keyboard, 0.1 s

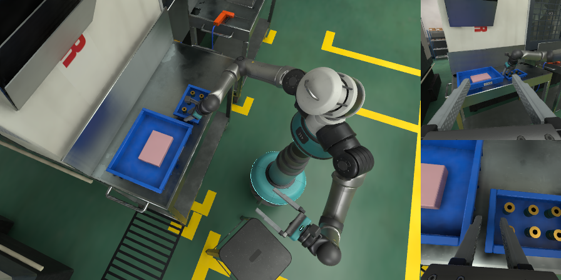R -134 1078 609, -53 82 22, 37 0 93, 34. L 173 845 149, -72 7 69, 69 -5 72, 80. Camera 1983, -2 91 40, 100 2 0

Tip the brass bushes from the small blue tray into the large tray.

R> a2 f5 x4
